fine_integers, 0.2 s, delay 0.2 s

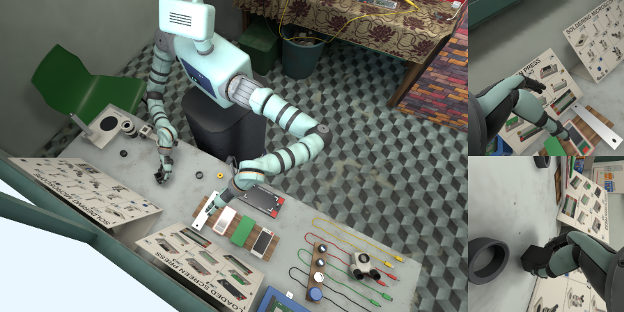R 478 77 35, 68 -18 -71, 25 97 0, 32, tips 14 19 107, 18 64 106, 3 63 107. L 404 435 279, 6 -31 -95, -99 -10 -3, 81, tips 13 10 103, 18 -89 104, 3 -90 105. Base. Camera 527 712 1159, -29 -37 -89, -72 69 -5
47811,7723,3536,2951,23435,-1236,3208,1427,1881,10660,1830,6359,10607,302,6339,10709,40390,43541,27877,21603,-19692,3761,8060,1275,1032,10332,1780,-8903,10426,342,-8953,10525,0,0,0

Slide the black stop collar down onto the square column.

48115,6999,6913,2892,23488,-1233,1732,1660,4917,9771,1792,5167,10388,323,5031,10314,40423,43551,27865,21603,-19693,3769,8060,1274,1032,10332,1780,-8903,10426,342,-8953,10525,4,-2,2
